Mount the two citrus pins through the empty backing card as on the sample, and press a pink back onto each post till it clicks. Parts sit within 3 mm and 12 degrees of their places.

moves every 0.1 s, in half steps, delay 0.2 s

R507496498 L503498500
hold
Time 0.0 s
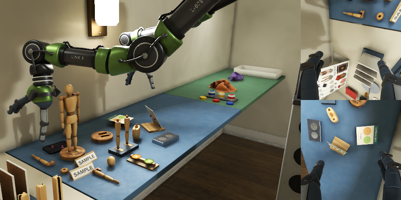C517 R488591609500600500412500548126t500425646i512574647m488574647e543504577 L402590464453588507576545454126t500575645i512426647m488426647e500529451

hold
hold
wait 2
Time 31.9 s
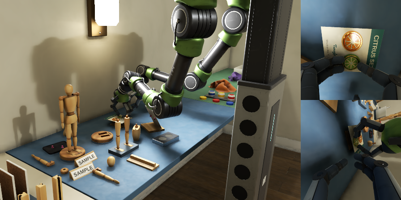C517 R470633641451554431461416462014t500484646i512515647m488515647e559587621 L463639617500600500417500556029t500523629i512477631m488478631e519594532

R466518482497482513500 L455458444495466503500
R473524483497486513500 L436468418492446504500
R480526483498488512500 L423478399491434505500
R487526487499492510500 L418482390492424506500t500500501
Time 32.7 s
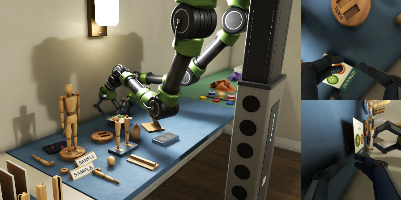C517 R462640636456546422477411461014t500484646i512515647m488515647e552581624 L443631592498600494400498501032t500525630i512476630m488476631e514594529

L409484390492420509500
L406482388491420508500
L402480387489422507500
L403478382488422505500
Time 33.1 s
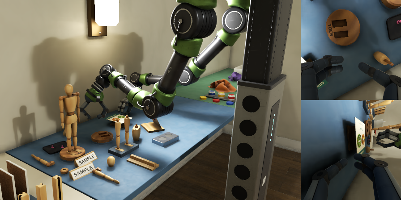C517 R462640636457546422477411460014t500484646i512515647m488515647e552581624 L428628575497599489410493458032t500525630i512476630m488476631e507592529

L408478379489422504500
L415486377491420505500
L424496376494420508500
L437518385498424512500
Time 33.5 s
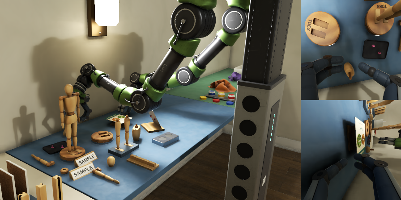C517 R462640636456546422477411460014t500484646i512515647m488515647e552581624 L413625556501599483437488424032t500525630i512476630m488476631e494586530

L454542402503432515500
L474562429507446516500
L492568460508462515500
L501556483509478511500
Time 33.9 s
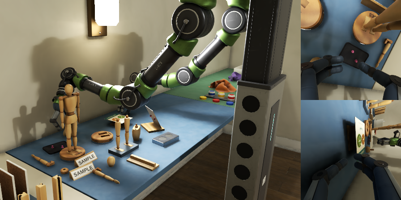C517 R462640636457546423477411460014t500484646i512515647m488515647e552581624 L404631539501599484472485405032t500525630i512476630m488476631e486582526

L505534497
hold
L503504500
hold
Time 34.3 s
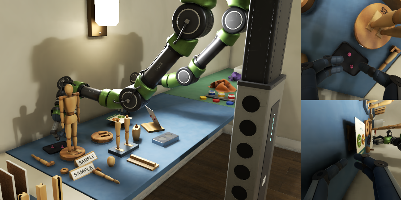C517 R462640636457546422477411460014t500484646i512515647m488515647e552581624 L404638537498599488482488402032t500525630i512476630m488476631e487584524

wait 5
L503496500
hold
hold
hold
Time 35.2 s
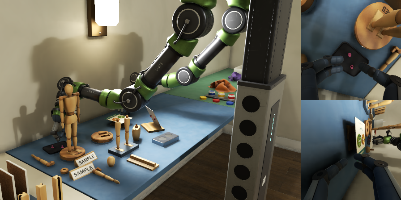C517 R462640636457546422477411460014t500484646i512515647m488515647e552581624 L404638537498599488482488402032t500525630i512476630m488476631e487584524

R492496488 L499518502t500495500i500504500m500504500
R481496473 L496538502i500505500m500505500
R472496458 L496548502t500495500i500505500m500505500
R473498451 L498546499t500495500i500505500m500505500
R477498452 Lt500496500i500505500m500505500
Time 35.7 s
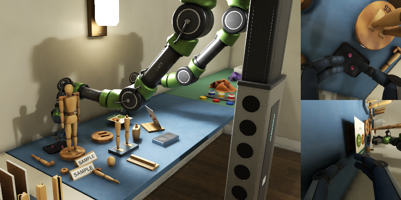C517 R460640634457546422477411460014t500484646i512515647m488515647e551580623 L403642537498599488482488402024t500521630i512480630m488479631e486583524

R485498459499500502500 L501514498t500498499i500501500m500501500
R492496472 Lt500499500i500502500m500503500
Lt500498499m500501500
R501498496 Lt500500501i500500501m500501500
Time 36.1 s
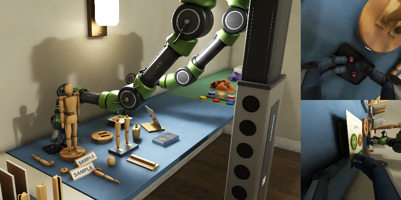C517 R456640627456546422477411460014t500484646i512515647m488515647e550581620 L403647537498599488482488402017t500517629i512484630m488483631e485582524

Lt500499500i500501500m500501500
hold
hold
hold
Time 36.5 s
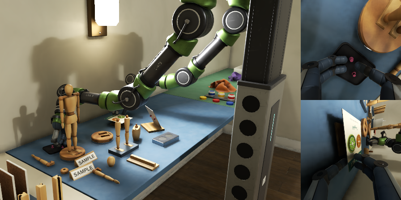C517 R455640626456545422478411461014t500484646i512515647m488515647e550581620 L403647537498599488482488402014t500516629i512485631m488485630e485582524

L504496498
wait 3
Rt500505500i500496500m500496500 L503498500t500496500i500504500m500504500
Rt500506500i500495500m500495500 Lt500495500i500505500m500505500
Rt500506500i500495500m500495500 Lt500495500i500505500m500505500
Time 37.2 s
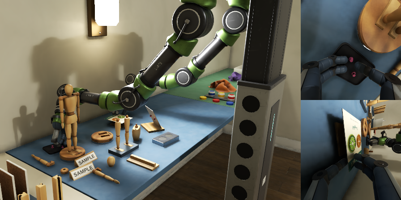C517 R456640626456545422478411461013t500485646i512515647m488515647e550581620 L403647537498599488482488402012t500515629i512486631m488486631e485583524

Rt500506500i500495500m500495500 Lt500495500i500505500m500505500
Rt500506500i500494500m500494500 Lt500495500i500505500m500505500
Rt500502499i500499499m500498499 Lt500495500i500505500m500505500
Rt500504498i500496498m500496498 Lt500499500i500501500m500501500
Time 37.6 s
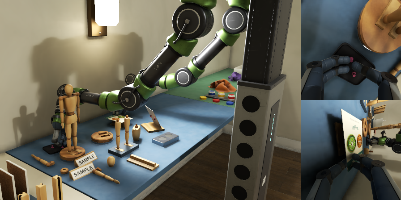C517 R455640626456545422478411461002t500492646i512510647m488510647e550581620 L403647537498599488482488402000t500509629i512492631m488492631e485583524

Rt500505497i500494497m500495497 Lt500499499i500501499m500500499
Rt500505497
Rt500506498i500493498m500495498 Lt500498499i500502499m500501500
R503498500t500505498
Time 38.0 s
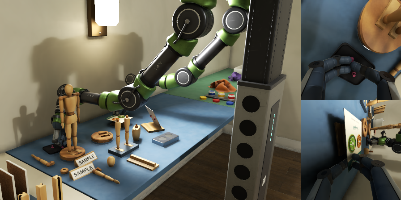C517 R455640626456545422478411461000t500493645i512510647m488509647e550581620 L403647537498599488482488402000t500507629i512493631m488493630e485583524

R503494500493500505500 L503494500
R503488500483500512500 L503488500
R501480498469500518500 L503480500
R500472497461500522500 L503472500
